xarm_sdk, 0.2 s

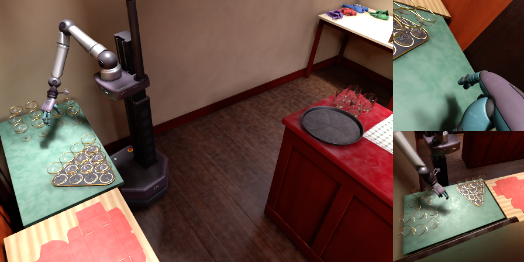R 430 -178 183, 1 1 -100, 91 41 1, 96, tips 15 -12 123, 24 106 124, 6 106 125, -10 40 66, -21 39 60. Base. Camera 893 1605 1483, -53 -53 -66, -71 70 0
arm.set_servo_cartesian([429.5, -178.0, 183.0, 179.6, -0.2, 114.3])
arm.set_gripper_position(850)
arm.move_thumb(15.3, -12.2, 123.0)
arm.move_index(23.8, 106.1, 124.1)
arm.move_middle(6.1, 106.5, 125.4)
arm.move_ring(-9.7, 40.1, 66.0)
arm.move_little(-21.4, 38.9, 59.6)
base.move(0.0, 0.0, 0.0)

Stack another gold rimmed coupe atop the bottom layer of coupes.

arm.set_servo_cartesian([393.6, -242.8, 176.4, 180.0, -0.1, 107.8])
arm.move_thumb(15.3, -12.3, 123.3)
arm.move_index(23.7, 106.1, 123.8)
arm.move_middle(6.0, 106.6, 125.6)
arm.move_ring(-9.8, 40.4, 65.5)
arm.move_little(-21.6, 39.6, 59.3)
base.move(-0.1, -0.1, 0.0)
